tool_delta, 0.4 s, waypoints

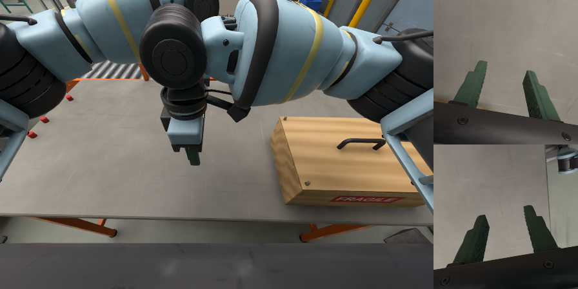R -46 285 199, 1 100 0, -2 0 -100, 45. L -40 283 385, 0 100 1, 0 -1 100, 46. Base. Head 0 53. Camera 479, 0 80 60, 100 0 0

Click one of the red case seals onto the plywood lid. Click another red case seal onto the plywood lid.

R500500500 L500500500 B500568502
